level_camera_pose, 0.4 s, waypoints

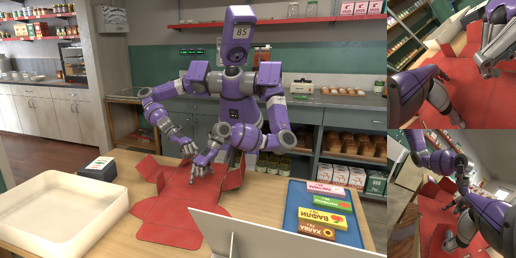R -25 538 1059, 28 90 -33, 59 -44 -68, 29, tips 16 16 107, 16 78 108, 6 43 74, -10 40 66. L 17 567 944, -1 100 0, 77 1 64, 73, tips 15 14 122, 15 -105 124, 6 -43 74, -10 -40 66. Base. Camera 580, -1 34 94, 100 3 0
R494634515528590467559456432029t500500500i500500500m500500500r500500500 L504642486499600500577501564073t500500500i500500500m500500500r500500500 B500500500

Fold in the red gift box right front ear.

R486632521517598490586480453029t500499500i500501500 L505646486499600500577501563058t504475505i501514503
